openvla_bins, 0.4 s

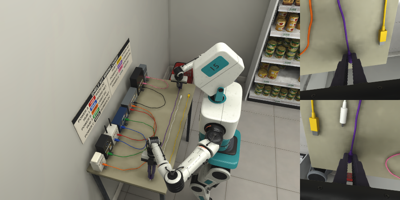R 256 -112 2034, 16 40 90, -96 -16 24, 11. L 7 475 1493, -6 90 44, 95 19 -26, 11. Base. Camera 1431, -6 -69 -72

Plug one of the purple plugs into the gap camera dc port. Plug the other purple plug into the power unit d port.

111 106 96 125 100 100 0 113 98 102 132 160 162 0 128 128 128
